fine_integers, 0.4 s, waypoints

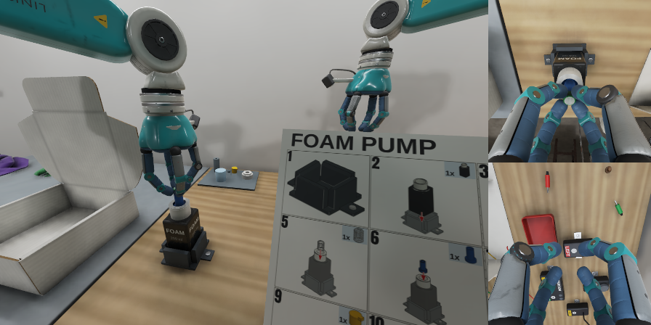R 424 -466 241, 1 1 -100, 10 -100 -1, 30, tips 0 -21 123, 22 0 123, 0 22 123, -22 0 123. L 449 -33 157, -1 1 -100, 17 -99 -1, 12, tips 0 12 123, 12 0 124, 0 -13 123, -12 0 123. Base. Head -24 21. Camera 162 -38 302, 85 -38 -35, -41 -91 0
42378,-46644,24132,-31302,-1505,-149,2981,0,-2141,12297,2216,0,12276,0,2179,12281,-2176,0,12332,44888,-3286,15686,-31243,-2619,142,1154,0,1231,12294,1242,0,12362,0,-1263,12341,-1246,0,12329,0,0,0,-4189,3597

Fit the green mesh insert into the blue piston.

42383,-46649,24130,-31302,-1504,-148,3018,0,-2124,12297,2271,0,12283,0,2188,12277,-2165,0,12336,44823,-3069,17412,-31241,-2544,171,2607,0,2087,12296,2157,0,12361,0,-2166,12341,-2156,0,12324,1,0,1,-4192,3597
